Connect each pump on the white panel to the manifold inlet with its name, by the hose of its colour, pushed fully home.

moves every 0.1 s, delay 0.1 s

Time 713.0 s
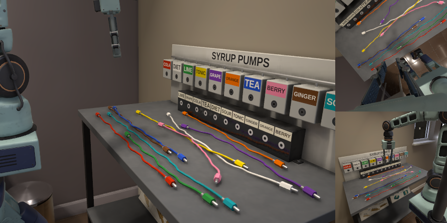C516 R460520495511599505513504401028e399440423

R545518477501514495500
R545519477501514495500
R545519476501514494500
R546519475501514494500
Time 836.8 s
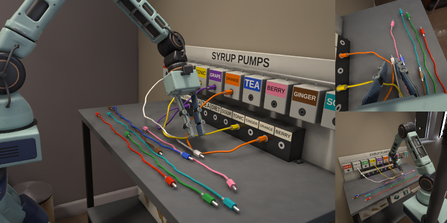C516 R523573451527587458415500447024e439458464

R511512483500500502500
R510515485500500502500
R507518489
R504516495
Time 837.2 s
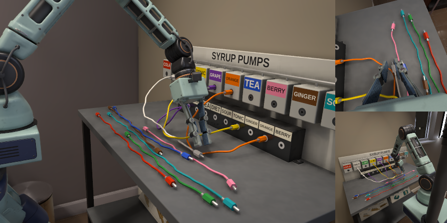C516 R528578444524587458415497447023e445461463

R502513498
R501509500
R499506501500501500500
R497503504
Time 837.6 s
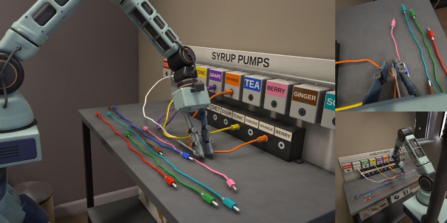C516 R529584443524587458415497447023e448464464

R494501508
R493500511
R493500511
R493501510
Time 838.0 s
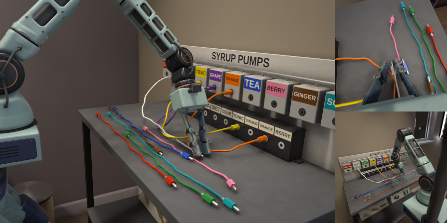C516 R527585446524587458415497447023e447464466

R493500510
hold
R499500502
hold
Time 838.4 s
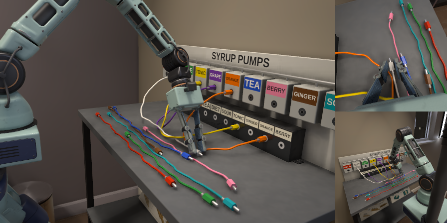C516 R524585449523587457415497447023e445464467

hold
R498500503
R496500506
R496500507
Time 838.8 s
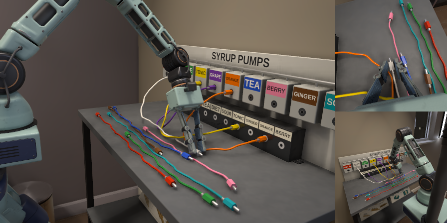C516 R524585450523587458415497448023e445464468

R496500506
hold
R499501501
hold
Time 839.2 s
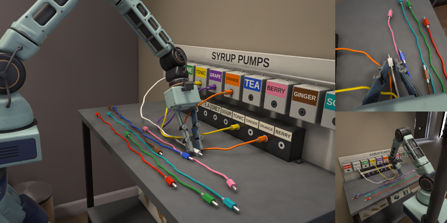C516 R523585452523587457415497447023e444464469

R500501500500500500477
hold
hold
hold
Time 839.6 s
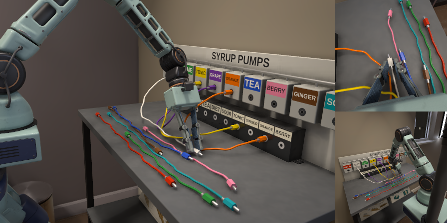C516 R523586452523587457415497448016e444464469

hold
hold
hold
hold
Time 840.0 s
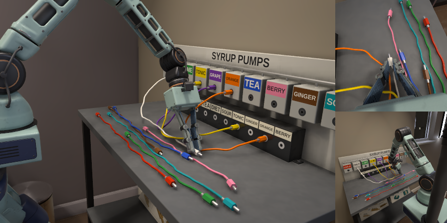C516 R523586452523587457415497447014e444464469

hold
hold
R500491500
R500481500500499500500
R500473501500495500500e488485486
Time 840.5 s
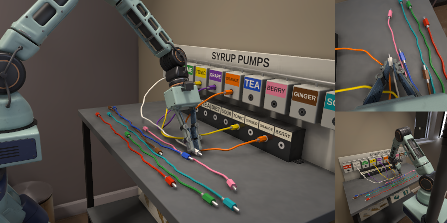C516 R523584452523587457415497447013e444463468

R499469500500491500500
R499468500500487500500
R499468502500483500500
R500469504499481500500
